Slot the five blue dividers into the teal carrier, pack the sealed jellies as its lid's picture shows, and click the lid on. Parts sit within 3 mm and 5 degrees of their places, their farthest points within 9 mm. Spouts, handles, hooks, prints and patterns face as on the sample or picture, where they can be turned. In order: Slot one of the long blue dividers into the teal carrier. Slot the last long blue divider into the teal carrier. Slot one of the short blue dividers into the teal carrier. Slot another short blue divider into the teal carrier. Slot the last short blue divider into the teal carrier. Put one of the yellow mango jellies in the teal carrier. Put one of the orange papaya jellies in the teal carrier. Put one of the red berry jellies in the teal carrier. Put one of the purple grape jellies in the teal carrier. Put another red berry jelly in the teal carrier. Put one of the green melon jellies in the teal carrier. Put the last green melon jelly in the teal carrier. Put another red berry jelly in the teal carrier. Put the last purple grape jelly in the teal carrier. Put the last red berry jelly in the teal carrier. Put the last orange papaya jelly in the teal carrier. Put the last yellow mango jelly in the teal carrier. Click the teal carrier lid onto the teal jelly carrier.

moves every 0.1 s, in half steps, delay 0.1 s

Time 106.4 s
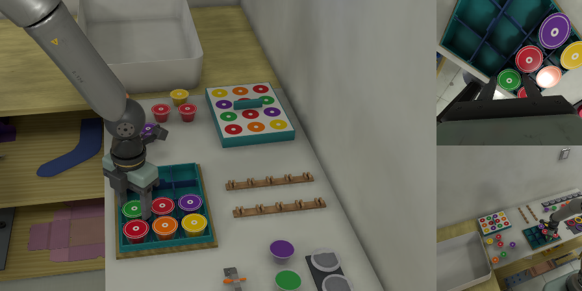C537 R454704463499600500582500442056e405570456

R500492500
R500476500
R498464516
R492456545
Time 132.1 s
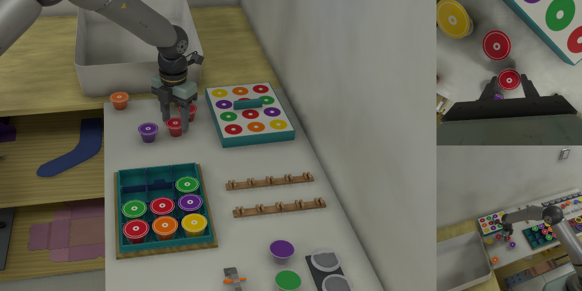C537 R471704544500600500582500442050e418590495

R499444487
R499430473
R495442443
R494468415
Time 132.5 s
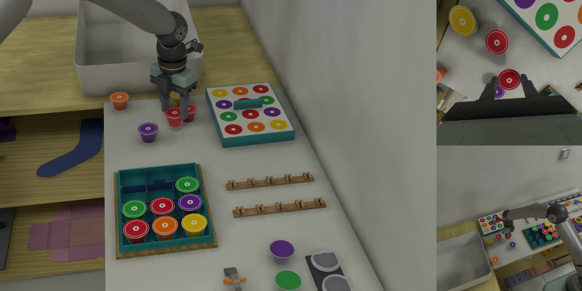C537 R470694541500600500582500442050e414585491

R494486401
R492496398
R493500397
R493500397
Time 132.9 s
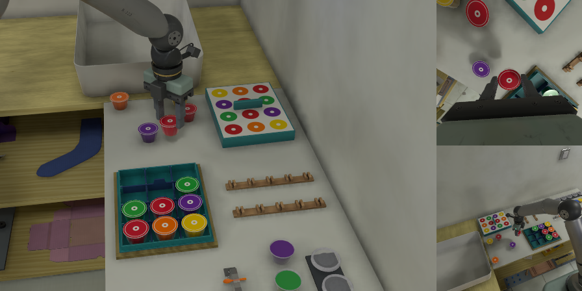C537 R469689521500600500582500442050e410576479

R492500398
R492500398
R494504399
R493512405
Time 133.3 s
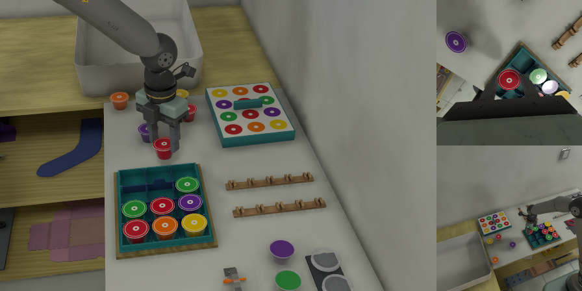C537 R467689498500600501582500442050e406571469

R494532424
R495550449
R499554475
R500550494
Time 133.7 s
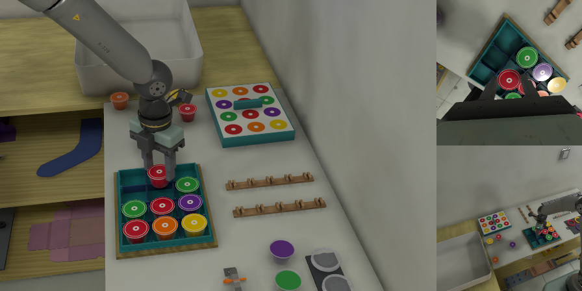C537 R466696482500600501582500442050e407571462

R500534500
R500518500
R500506500
hold
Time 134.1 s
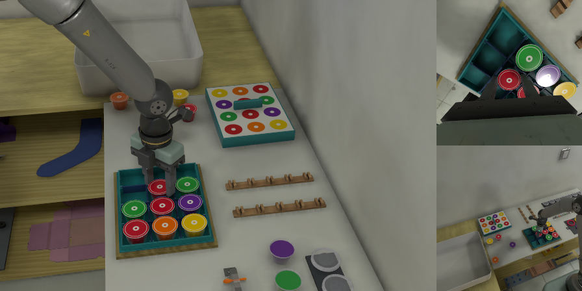C537 R466704480500600500582500442050e412575462

hold
hold
R500502500500500500506
hold
hold
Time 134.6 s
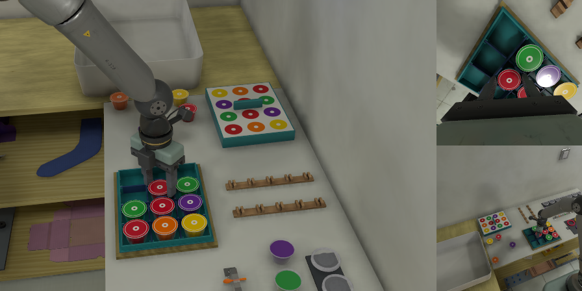C537 R466704481500600500582500442056e412575462

hold
R500490500
R500472500
R497460520
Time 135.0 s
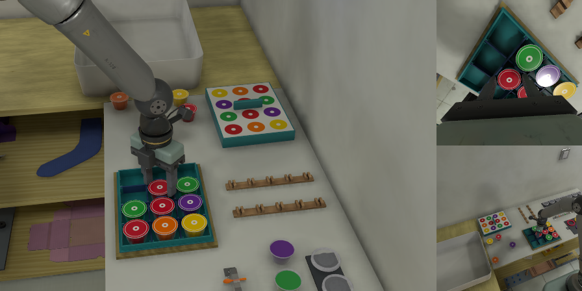C537 R466702481500600500582500442056e411574462

R489456557
R480466588
R476482603
R474496609
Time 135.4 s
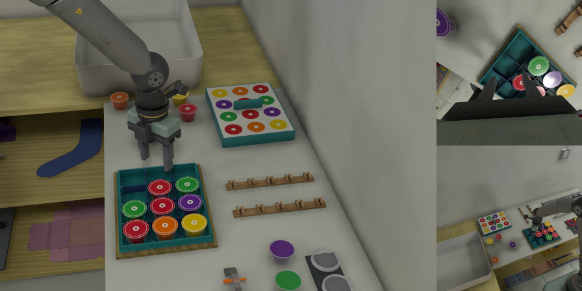C537 R463695494500600500582500442056e406571467

R474502611
R476502610
R477500608
R477504606
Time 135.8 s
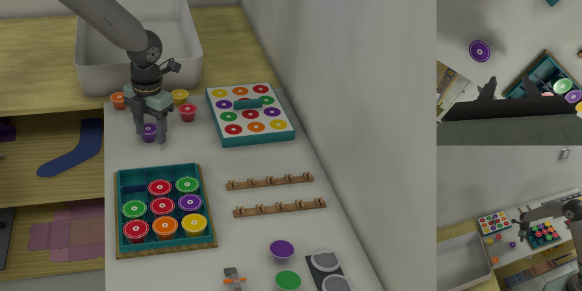C537 R458695519500600500582500442056e406573478

R478514598
R482522572
R492524537
R497520512
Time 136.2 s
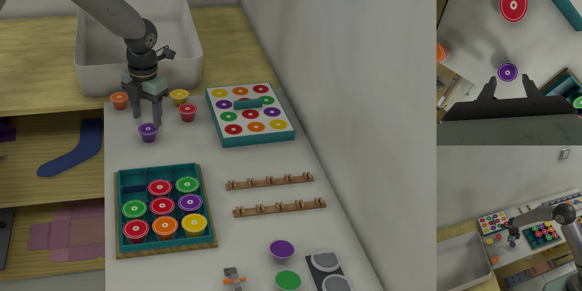C537 R453698537500600500582500442056e406577489

hold
hold
hold
hold
R502512501
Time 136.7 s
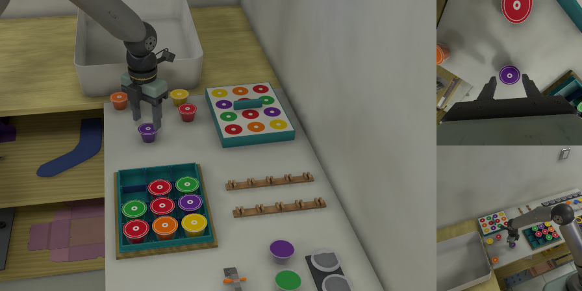C537 R453700537500600500582500442056e407579491

R502524501
R500526500
R500520500
hold
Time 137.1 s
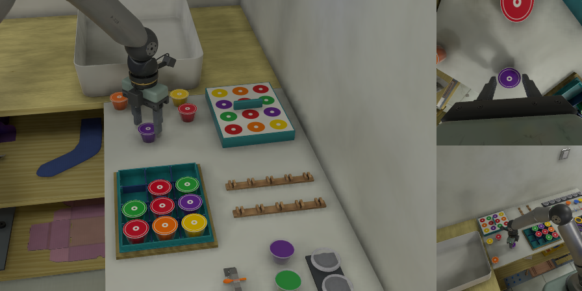C537 R453704538500600500582500442056e409581492

R500504500
hold
hold
R500500500500500500497
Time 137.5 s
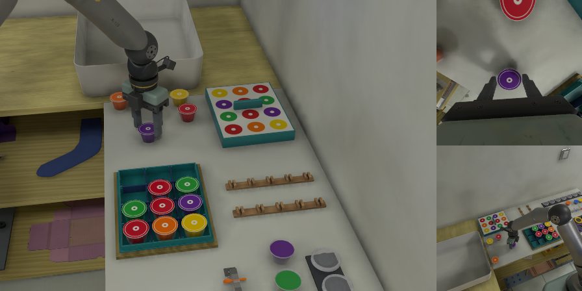C537 R453705537500600500582500442056e410581492

R500500500500500500496
hold
R500500500500500500497
hold
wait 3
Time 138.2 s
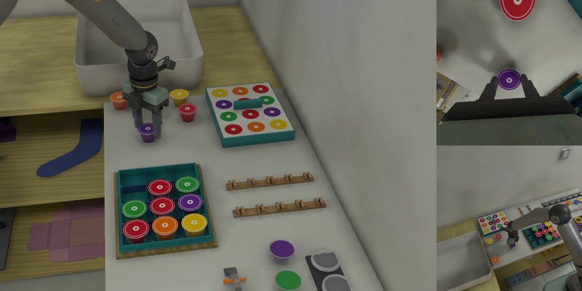C537 R453705538500600500582500442051e410581492

hold
R500496500
R500482500
R501464498
R500440484
R500426463
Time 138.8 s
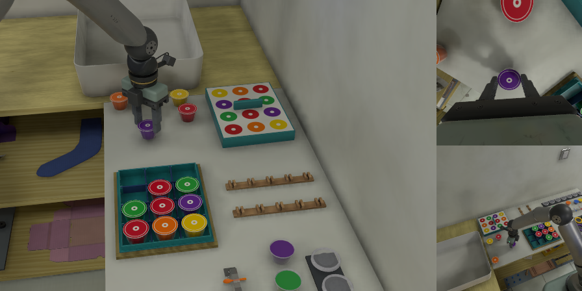C537 R453701537500600500582500442051e408579491

R498444431
R497472406
R496490391
R497498389
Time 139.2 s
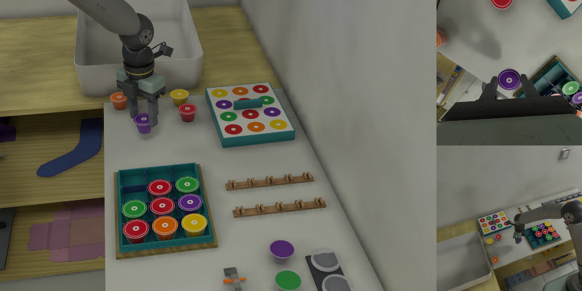C537 R453690523500600500582500442051e401570480

R497500389
R496500391
R496502391
R498508394
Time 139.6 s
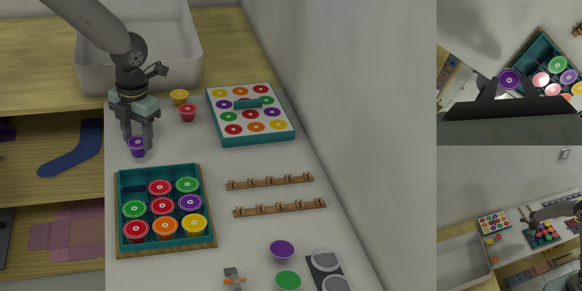C537 R452689499500600501582500442051e397566469

R498528410
R498546433
R499556465
R499554487
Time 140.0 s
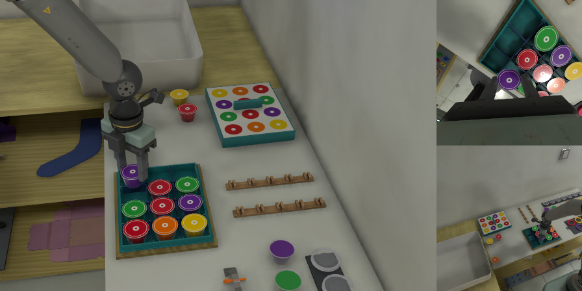C537 R452697479500600501582501442051e400567462

R500540500
R499522502
R500508500
R500502500
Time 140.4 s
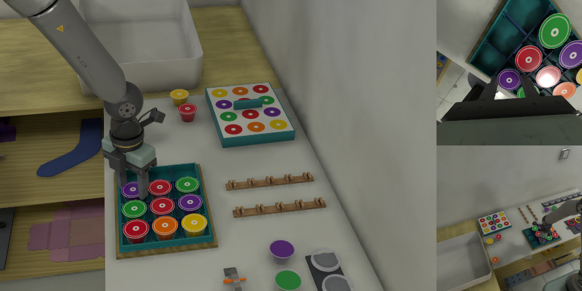C537 R452704478500600500582500442051e405570462

hold
hold
R500502500500500500506
hold
hold
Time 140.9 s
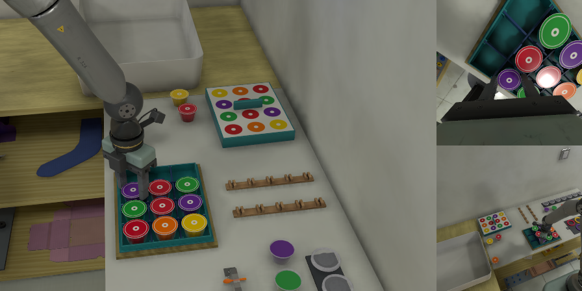C537 R452704478500600500582500442057e405570462

hold
R500490500
R500476500
R506464516
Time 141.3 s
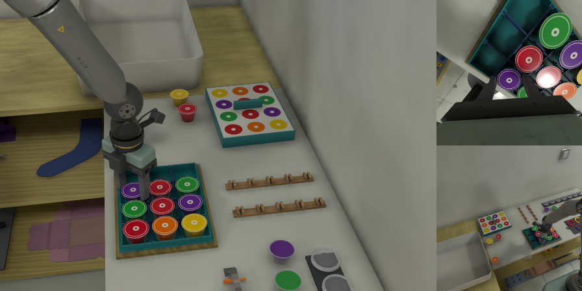C537 R452704478500600500582500442057e404569462

R515456545
R524462573
R527480590
R529494599
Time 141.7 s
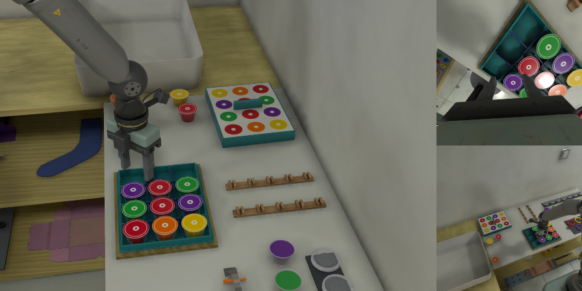C537 R454695487500600500582500442057e401567465

R530500602
R531500600
R531500600
R531500600
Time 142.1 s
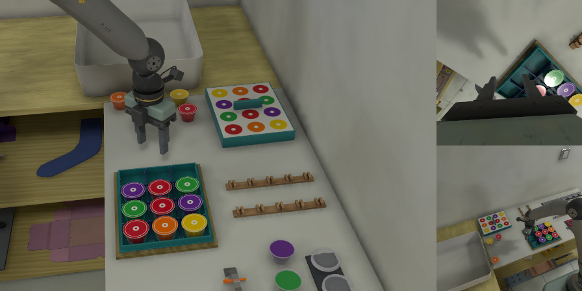C537 R461695509500600500582500442057e406572475

R531502600
R531502600
R531500600
R531500600
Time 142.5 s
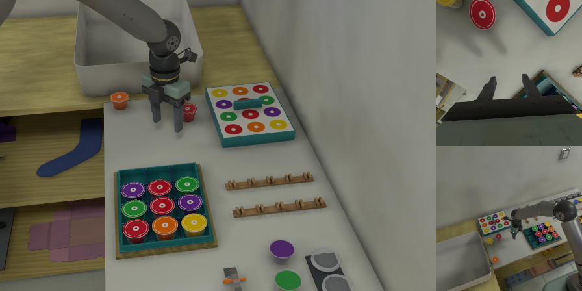C537 R468695531499600500582500442057e412581487

R531500600
R529506593
R525516583
R519522561
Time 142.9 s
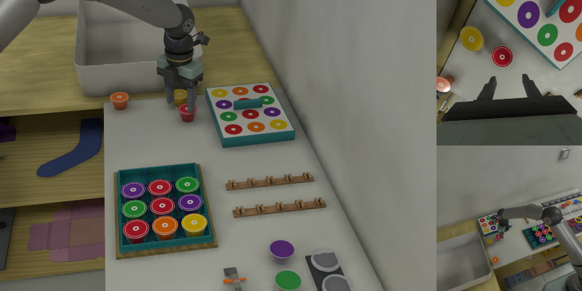C537 R475695553499600500582500442057e417592499

R510524532
R504518507
R502508501
hold
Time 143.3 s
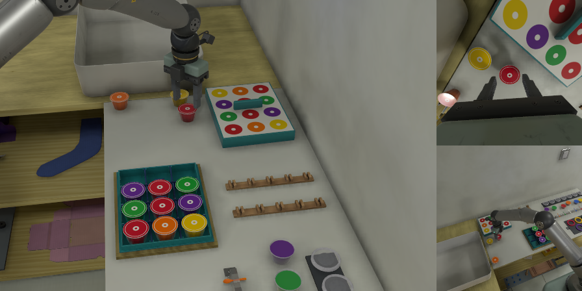C537 R477700561500600500582500442057e420600505

hold
R500512500
R500524500
R500526500
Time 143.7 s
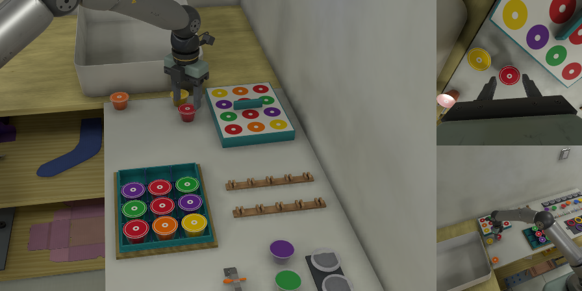C537 R477701561500600500582500442057e420601505

R502518501
R501510498
R501504498
R500500500
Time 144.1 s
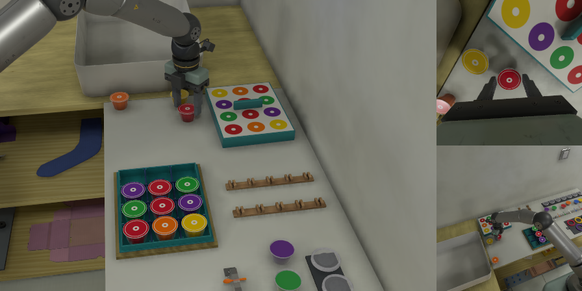C537 R477705561500600500582500442057e421603505

hold
R500500500500500500497
R500500500500500500496
hold
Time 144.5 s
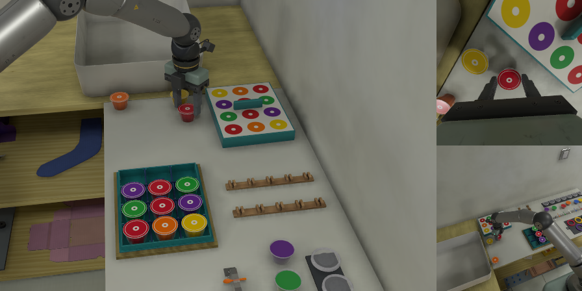C537 R477705561500600500582500442053e421603505

R500500500500500500497
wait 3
R500498500
R500486500
R501468498
